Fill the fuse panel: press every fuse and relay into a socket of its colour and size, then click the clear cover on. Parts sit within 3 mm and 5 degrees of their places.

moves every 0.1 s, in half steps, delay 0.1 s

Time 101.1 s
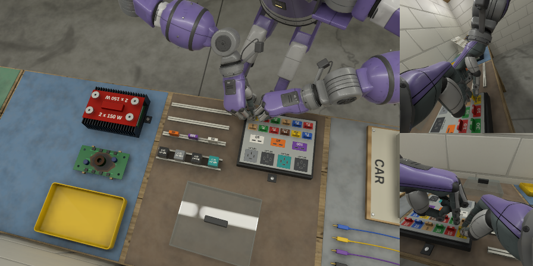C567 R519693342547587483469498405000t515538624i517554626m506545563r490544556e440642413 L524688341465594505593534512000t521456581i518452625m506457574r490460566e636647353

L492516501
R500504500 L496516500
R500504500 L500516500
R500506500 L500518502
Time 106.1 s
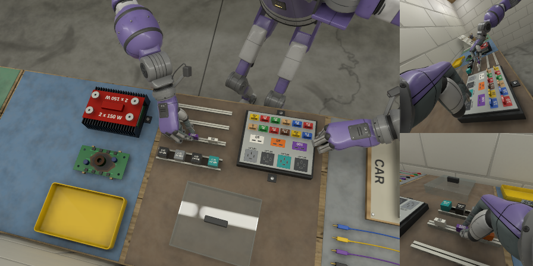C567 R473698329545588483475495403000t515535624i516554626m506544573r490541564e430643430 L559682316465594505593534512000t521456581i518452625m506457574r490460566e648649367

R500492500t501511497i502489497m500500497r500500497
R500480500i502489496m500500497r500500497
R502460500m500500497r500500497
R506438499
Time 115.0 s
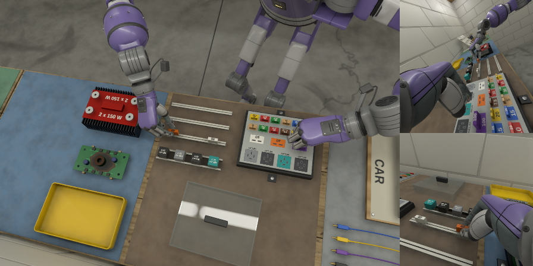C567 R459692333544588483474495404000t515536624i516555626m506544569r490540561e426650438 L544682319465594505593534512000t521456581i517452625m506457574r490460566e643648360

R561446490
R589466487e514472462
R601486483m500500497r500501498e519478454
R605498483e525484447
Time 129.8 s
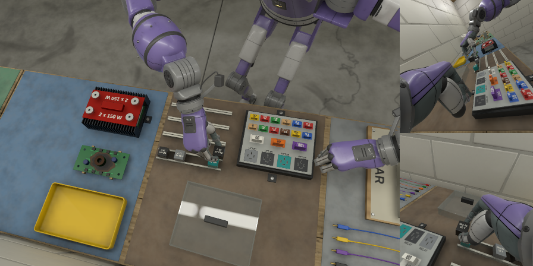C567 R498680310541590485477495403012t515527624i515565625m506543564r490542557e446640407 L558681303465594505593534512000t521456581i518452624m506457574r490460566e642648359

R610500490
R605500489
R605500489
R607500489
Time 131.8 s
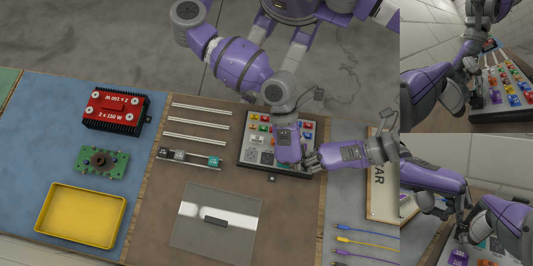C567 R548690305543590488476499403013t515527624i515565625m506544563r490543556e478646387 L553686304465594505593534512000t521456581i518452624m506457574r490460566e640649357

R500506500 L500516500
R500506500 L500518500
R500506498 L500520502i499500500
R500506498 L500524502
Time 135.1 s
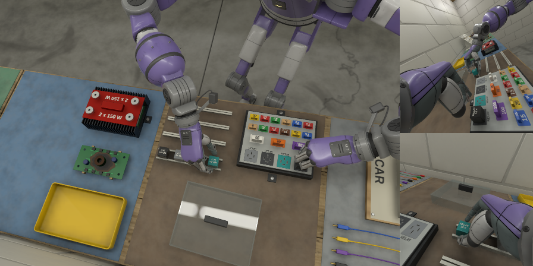C567 R488698309542590485476495403024t515520625i515574626m506544574r490540566e443653409 L547681306465594505593534512000t521456581i518452625m506457574r490460566e638647355

Rt500504500i500497500
Rt500506500i500494500
Rt500506500
Rt500506500i500494500
Rt500503500
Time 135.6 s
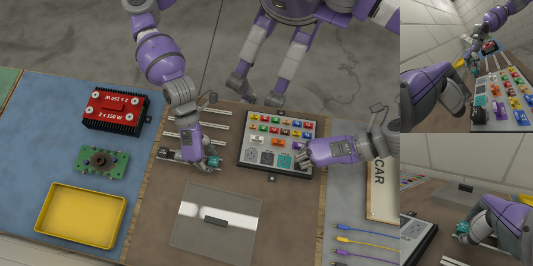C567 R488698309542590485476495403015t515526625i515569626m506544574r490540566e443653409 L547681306465594505593534512000t521456581i518452625m506457574r490460566e638647355

Rt500505499i500494499m500500499r500500499
Rt501509497i501491497m500500497r500500497
Rt501512496i502488496
R500498500m500500497r500500497
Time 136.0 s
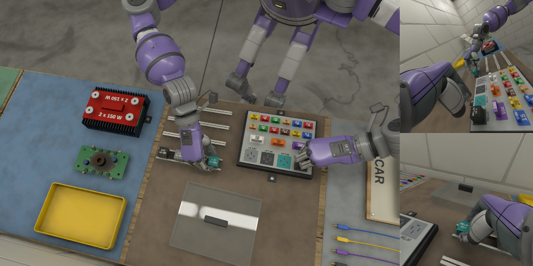C567 R488698309542590485476495403013t515527624i515566625m506544572r490540564e443653409 L547681306465594505593534512000t521456581i518452625m506457574r490460566e638647355

R500488500t501512497m500500497r500500497
R500472500m500500497
R502452500m500500497r500500497
R510436499
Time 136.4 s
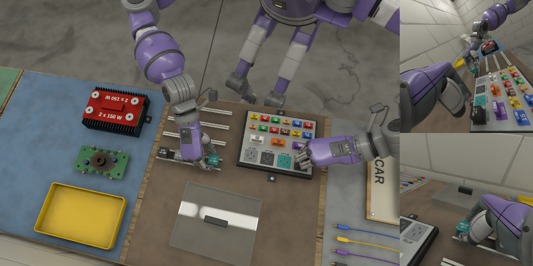C567 R489693309542589485476494403012t515528624i516566625m506544569r490540561e443652409 L547681306465594505593534512000t521456581i518452625m506457574r490460566e638647355

R538434498m500500497r500501497
R568444497
R592468496m500500497r500501498
R604488497e544480459
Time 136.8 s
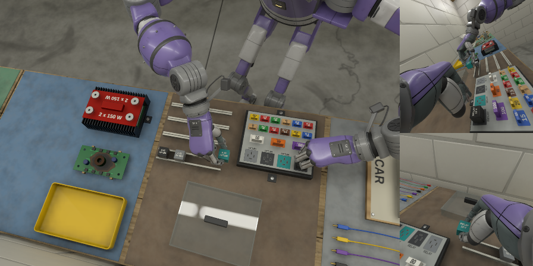C567 R499681309542589485476494403012t515528624i516566625m506544565r490541557e445645406 L547681306465594505593534512000t521456581i518452625m506457574r490460566e638647355

R604500497e548482461
R606500497m500501498r500501499e556486458
R604502495e558496460
R604510495
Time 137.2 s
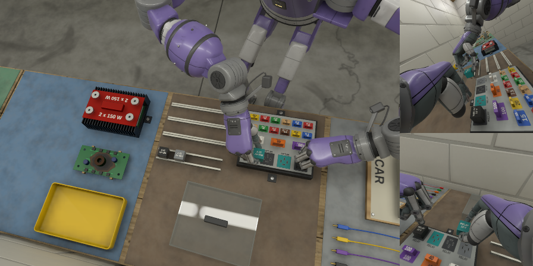C567 R521680308542590485477495403013t515528624i516566625m506545563r490542556e456641398 L547681306465594505593534512000t521456581i518452625m506457574r490460566e638647355

R582522495
R554532498498502500500
R528538501
R508532501
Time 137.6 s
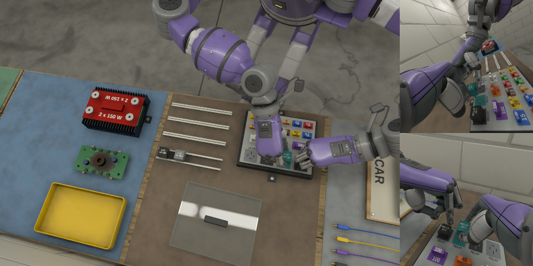C567 R537686308542590484476494403013t515528624i516566625m506545562r490542556e467643391 L547681306465594505593534512000t521456581i518452625m506457574r490460566e638647355

R500518500
hold
hold
R498502500504502498500 L486508503
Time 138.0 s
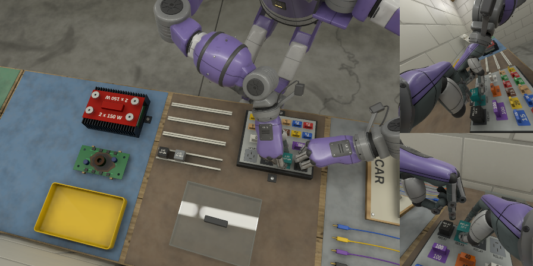C567 R538689308542589484476494403013t515528624i516566625m506545562r490542556e468645391 L547681306465594505593534512000t521456581i518452625m506457574r490460566e638647355

R498504502505504493500 L475516507
R500506502504504496500 L475522507
R500506500502502498500 L482522504
R500506500 L492518501
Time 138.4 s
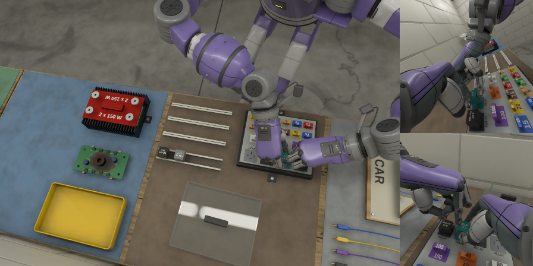C567 R537690308544589485473497404013t515528624i516566625m506545562r490542556e467646391 L542685307465594505593534512000t521456581i518452625m506457574r490460566e637648353

R500506500 L496516500
R500506500 L498516500
R500506500 L500518502
R500506500 L502520502i499499500
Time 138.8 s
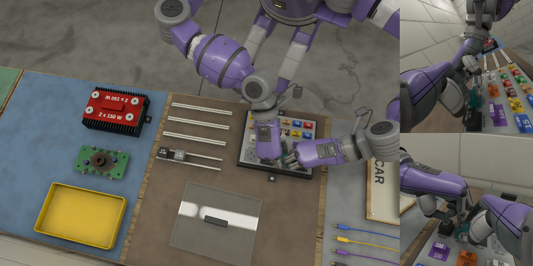C567 R537692308544589486473498404013t515528624i516566625m506545562r490542556e467647391 L541688307465593505593534513000t521456581i518453624m506457574r490460566e636649353

R500506498 L500526502
R500506498 L500530502
R500506498 L500534502i500499500
Rt503512497r500501500
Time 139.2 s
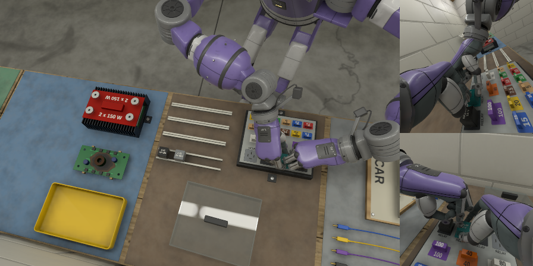C567 R538693308544589486473498404013t514528624i516566625m506545562r490542556e468648391 L541690307464593504593535513000t521456580i517454624m506457574r490460566e637649353

R498498498 L500526502
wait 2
Rt501506499i500494499 L500510500
Rt499500500i499500500 L500496500
Rt500499500i500501500 L504482498
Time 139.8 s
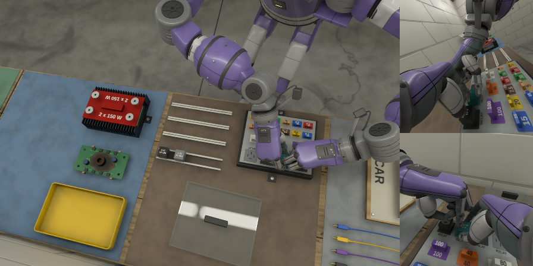C567 R538693308544589486473498404013t515527624i516566625m506545562r490543556e468648391 L541690307464593505593535513000t521456581i518454624m506457574r490460566e636649353

R498492500t500499500i500502500 L508470499
R490478501t501499500i501503500 L508476499i500499500
R476468503t500498500i500503500 L504486500
R444474506t500495499i500504500m500499504r500498504 L504492498
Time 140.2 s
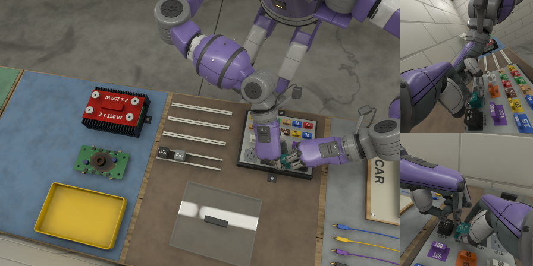C567 R537691308544589485473498404017t514525625i515568625m506545562r490543556e467647391 L543686307465594505593534512000t521456581i518455624m506457574r490460566e637648353

R415488511t500496500m500498507r500497506 L504492498i500499500
R399496513500498502500i500503500m500499508r500497507 L502490500
R395500513m500500506r500499505 L502488500
R395502513m500500505r500500504 L498488500i500499500
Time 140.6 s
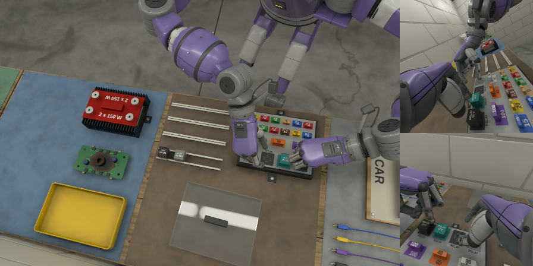C567 R520687310543589485473497404022t514520624i515572625m507543569r490540562e456645398 L543684307465594505593534513000t521457581i518455623m506457574r490460566e637648354

R395504513500498502500 L494490501
R395502513498498502500 L488492503
R391500514498498502500 L486494503
R393500513e462500544 L484498504
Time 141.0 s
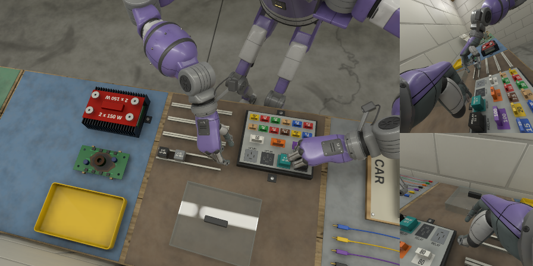C567 R497688312543589485475496403023t515520625i515573625m507543574r490540565e444646408 L542681307465594505593534512000t521457581i518455623m506457574r490460566e637648353

R395502511500498502500 L484500504
R393502511 L486502503
R393504513 L486502503
R395506513498500500500 L488500503
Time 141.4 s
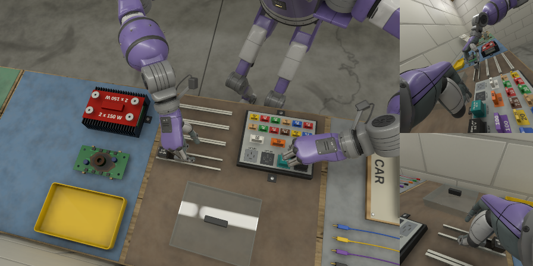C567 R474688315542590485476495403023t515520625i515573625m507543574r490540566e436647417 L539681308465594505593534512000t521457581i518455623m506457574r490460566e635648352

R401512512 L490500501
R430530507m500500501 L492500501
R458544504 L492502501
R482542502 L492502503e498494496
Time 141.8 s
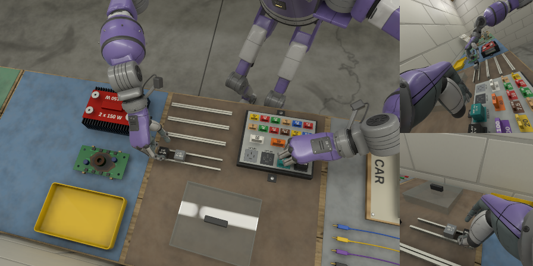C567 R454691317542589485476495403023t515520625i515573625m507543574r490540566e433652423 L537681308465594505593534512000t521457581i518455623m506457574r490460566e634648351

R494530501 Le500492498
R500514500 L498498500
hold
hold
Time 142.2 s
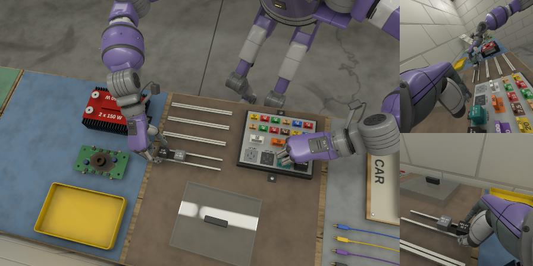C567 R452698317542590485476495403023t515520625i515573625m507543574r490540566e433655423 L536681308465594505593534512000t521457581i518455623m506457574r490460566e634647350

hold
R498500500
hold
R498500500
hold
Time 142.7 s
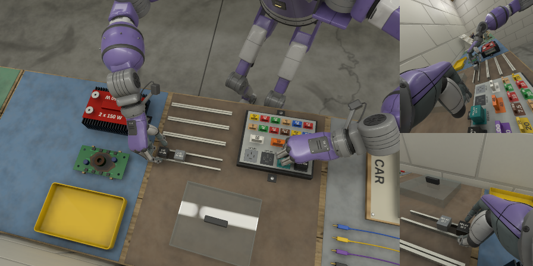C567 R452697317542590485476495403023t515520625i515573625m507543574r490540566e433655423 L536681308465594505593534512000t521457581i518455623m506457574r490460566e634647350

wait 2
Rt500506500i499495500
Ri500490500
Rt500505500i500494500
Rt500505500i500495500
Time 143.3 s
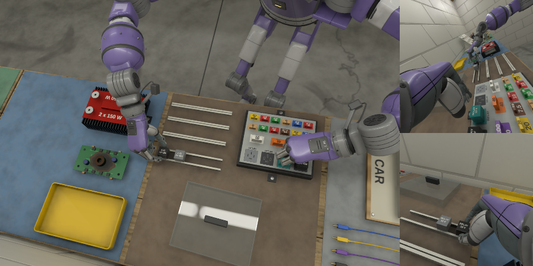C567 R452697317542590485476495403015t515525625i515567625m507543574r490540566e433655423 L536681308465594505593534512000t521457581i518455623m506457574r490460566e634647350

Rt500502500i500499500
Rt501505499i501494499m500500499r500500499
Rt501509497i502489497m500500497r500500497
Rt501511497i502488497
R500494500t501512497i501488497m500500497r500500497
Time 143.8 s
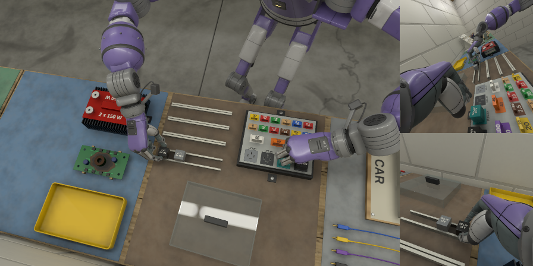C567 R452697317542590485476495403013t515527624i516566625m507543573r490540564e433655423 L536681308465594505593534512000t521457581i518455623m506457574r490460566e634647350

R500482502m500500497r500500497
R500460500500502500500m500500497
R504438500m500500497r500500497
R524430497e501456494
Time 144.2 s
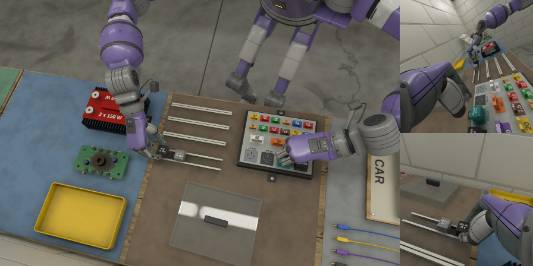C567 R452692317542590484475495403012t515527624i515565625m507543569r490540560e433652423 L536681308465594505593534512000t521457581i518455623m506457574r490460566e634647350

R558436494m500500497r500501497
R586460491
R601484489500498500500m500500497
R607496489r500501499
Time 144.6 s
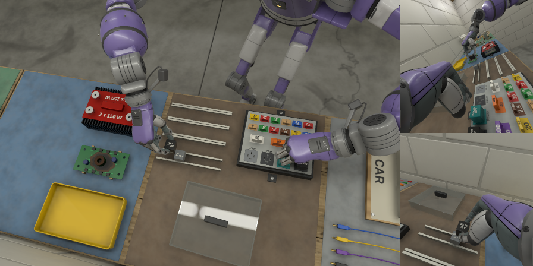C567 R463681316542590484475495403012t515527624i515565625m507543566r490541557e434645421 L536681308465594505593534512000t521457581i518455623m506457574r490460566e634646350

R611500488500498500500
R607500489m500501498r500501499
R611500488
R609500488
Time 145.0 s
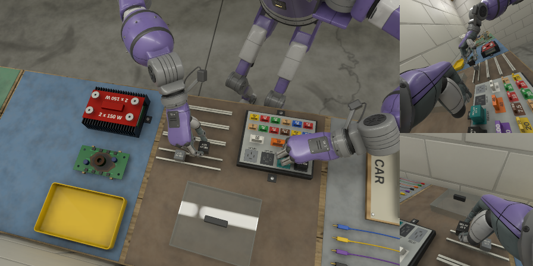C567 R486680314542590485476495403012t515527624i515565625m507544564r490542556e439643414 L536681308465594505593534512000t521457581i518455623m506457574r490460566e634646350

R609500488e547484451
R609500488500498500500
R605500489
R593512490
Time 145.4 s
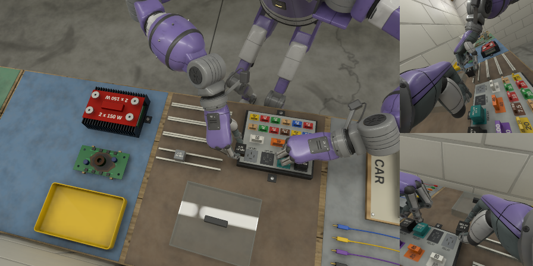C567 R510680312542590485477495403013t515527624i515565625m507544563r490543556e449640403 L536681308465594505593534512000t521457581i518455623m506457574r490460566e634646350

R576530492
R546540495
R518536498
R502526500
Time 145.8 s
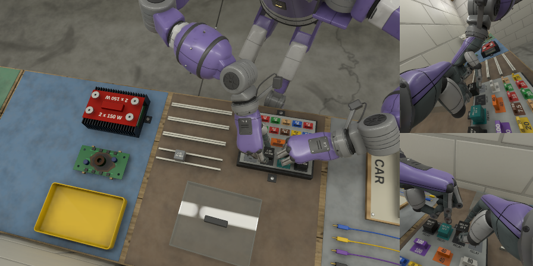C567 R526687310542590485477495403013t515527624i515565625m507544563r490543556e459643396 L536681308465594505593534512000t521457581i518455623m506457574r490460566e634646350

hold
hold
R500500500
hold
R500500500502502498500 L492504503
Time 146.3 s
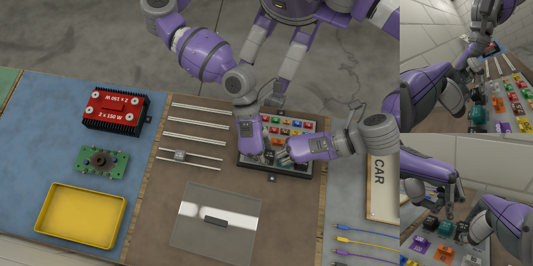C567 R526689310542590485477495403013t515527624i515565625m507544563r490543556e459644396 L536681308465594505593534512000t521457581i518455623m506457574r490460566e634646350

R498502500503504494500 L479512506
R498504500503504494500 L473518507
R498508498 L476522505
R500508498 L486522503
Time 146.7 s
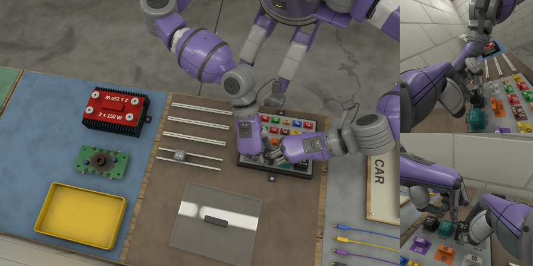C567 R526689310544589486475497403013t515527624i515565625m507544563r490543556e458645396 L532683309465594505593534512000t521457581i518455623m506457574r490460566e632647349

R500506500 L494518501
R500504502 L498516500
R500506500 L500516500
R500506500 L500518502
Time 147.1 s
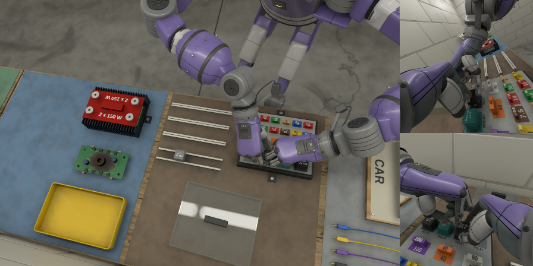C567 R526691310544589486475497403013t515527624i515565625m507544563r490543556e458646396 L530687309465594505593534512000t521457581i518456623m506457574r490460566e631648348

R500506500 L500522502
R500508498 L500528502i499498501
R500508498 L500534502500502498500
R500508498 L500536502i499496501
